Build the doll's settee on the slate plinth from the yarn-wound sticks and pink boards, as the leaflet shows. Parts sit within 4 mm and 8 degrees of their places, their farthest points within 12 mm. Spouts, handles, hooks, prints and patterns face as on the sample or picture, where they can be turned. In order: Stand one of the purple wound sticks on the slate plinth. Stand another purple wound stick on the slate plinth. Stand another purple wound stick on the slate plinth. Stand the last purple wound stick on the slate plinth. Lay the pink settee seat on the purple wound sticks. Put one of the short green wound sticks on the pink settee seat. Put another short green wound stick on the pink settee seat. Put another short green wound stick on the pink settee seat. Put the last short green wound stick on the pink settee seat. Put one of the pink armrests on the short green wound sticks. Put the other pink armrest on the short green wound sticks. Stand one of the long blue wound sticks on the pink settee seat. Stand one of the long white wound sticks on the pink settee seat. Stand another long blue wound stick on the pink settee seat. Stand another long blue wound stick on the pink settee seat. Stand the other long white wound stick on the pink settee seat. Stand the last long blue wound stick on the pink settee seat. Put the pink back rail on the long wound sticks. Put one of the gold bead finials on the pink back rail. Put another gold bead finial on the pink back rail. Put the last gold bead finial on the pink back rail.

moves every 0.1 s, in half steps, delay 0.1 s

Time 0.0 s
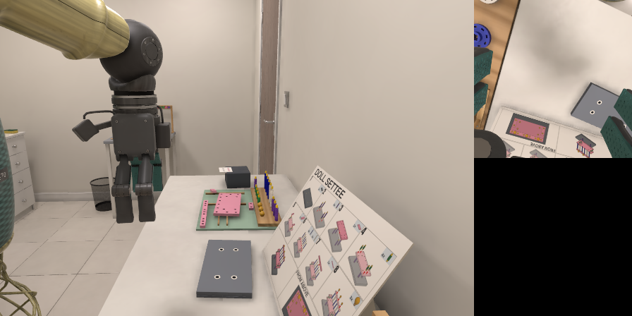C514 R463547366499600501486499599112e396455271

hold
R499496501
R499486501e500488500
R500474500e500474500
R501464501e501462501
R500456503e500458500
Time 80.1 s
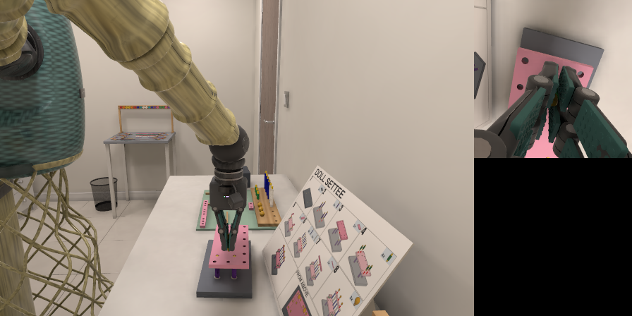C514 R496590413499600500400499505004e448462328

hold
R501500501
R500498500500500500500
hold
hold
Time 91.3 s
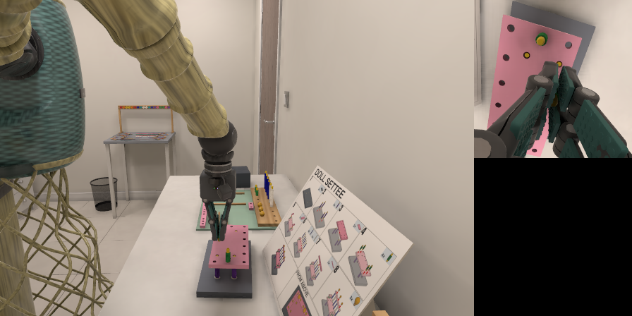C514 R489588419500600501400500504004e452457333

R491530462
R498530487
R500518500
R500504503499500499500
R497500500
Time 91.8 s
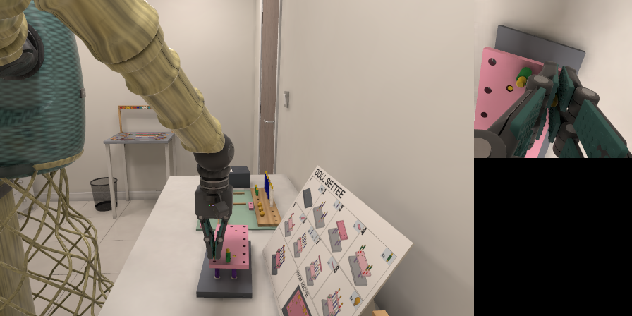C514 R488594412499600500400499503004e447460327

hold
hold
R500502503
R499506501
R499508501
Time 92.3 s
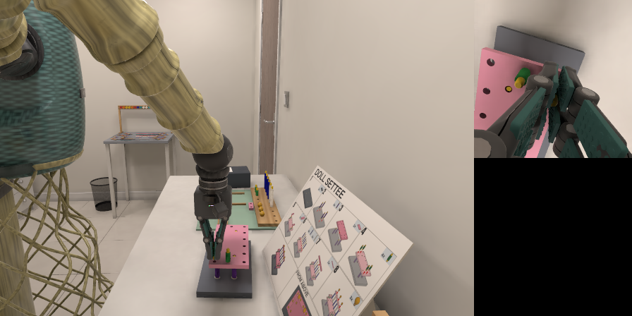C514 R487594412500600500400500503004e447460328

R500508500
R500506500
R499506501
R499506501
R500506503
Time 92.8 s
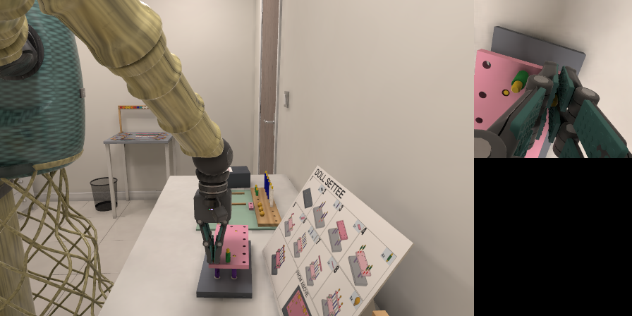C514 R487597412500600500400500503004e448461328

R500506503
R499504501
R497504500
hold
R500504500
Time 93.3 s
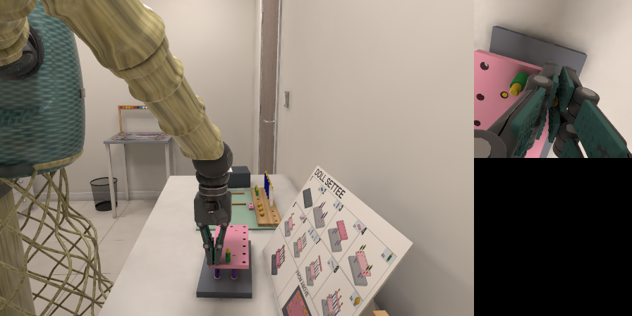C514 R487598412500600500400500503004e449461329

hold
hold
R499502501500500500514
R499500501
hold
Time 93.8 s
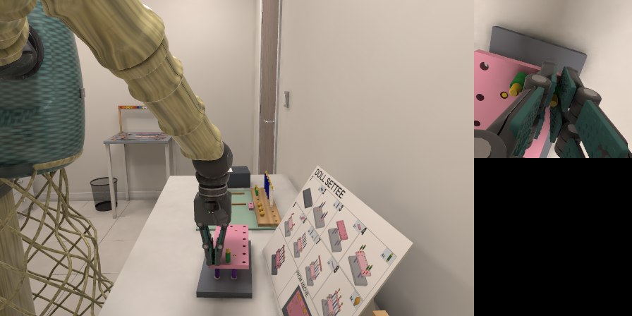C514 R487598412500600500400500503015e449461329

hold
hold
R500482500e490500493
R500466503e481494485
R502450510e481490488
R504442520
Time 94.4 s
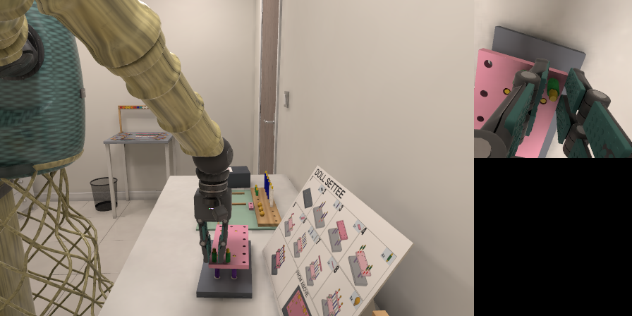C514 R487595412500600500400500503020e447461328

R511450548500502500500
R519466574500504500500
R525484592499504501500e577472575
R525496601499504501500e584482586
R524500602500504500500e580486591
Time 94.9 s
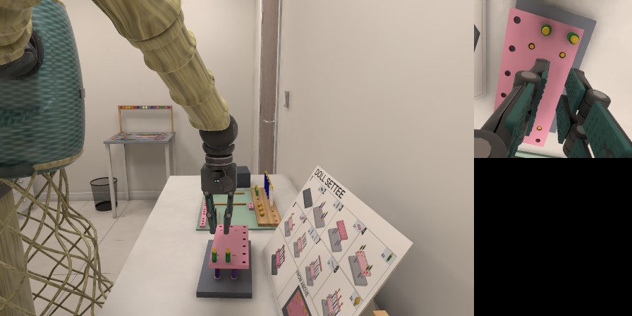C514 R491584426500600500400500505020e456454337

R525500601e573490593
R526500602501504499500e566494592
R526500602e560496592
R526500602501504501500e556500593
R526500602501504501500e550504588
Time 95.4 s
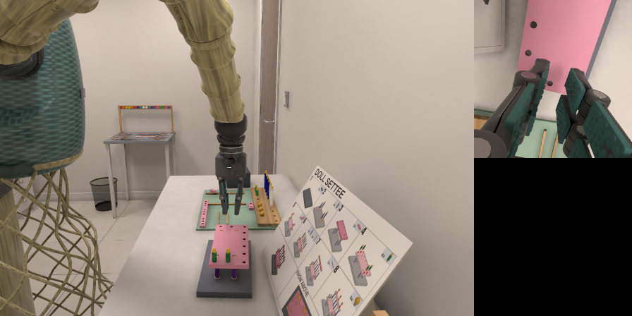C514 R497584454500600500400500509020e475451363

R525502601501504499500e546506593
R525502601501504499500e540506590
R525500601501504499500e536510589
R526500602501504499500e531512588
R525500601500504500500e529514591
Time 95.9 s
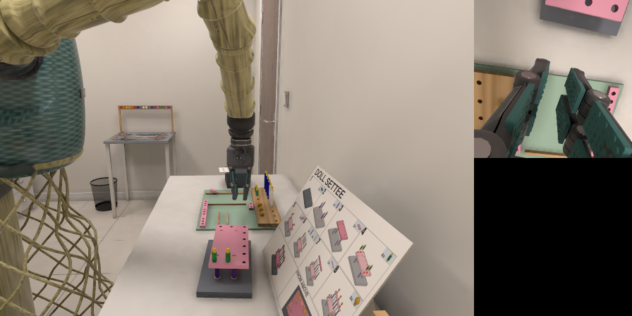C514 R504585482499600500401499512020e487452388

R526500602500504500500e524514589
R525500604501504499500e521518587
R525502601501504499500e517518586
R525500601501504499500e514520586
R525502601501504499500e512524589
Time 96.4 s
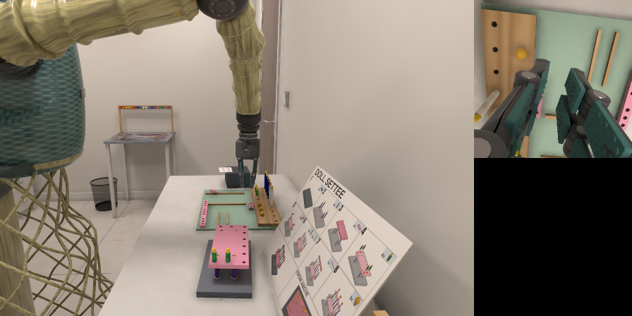C514 R510585509499600500401499516020e493457413

R526500602501504499500e507520587
R526502602501504499500e504524588
R526500602501504499500e502528588
R525502601501504499500e497528587
R523504594501504499500e494526584
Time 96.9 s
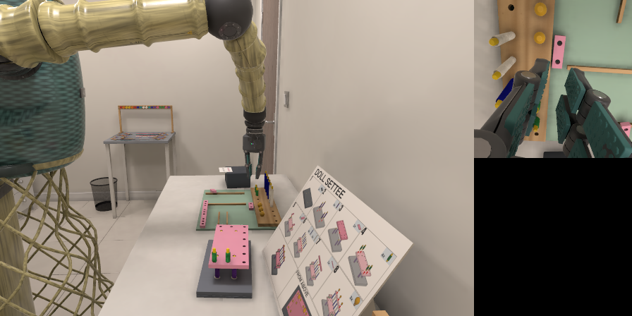C514 R516585537498600500402498520020e494464437

R518508581501504499500e494530573
R513514555
R508520526
R503514508
R503504500500502500500
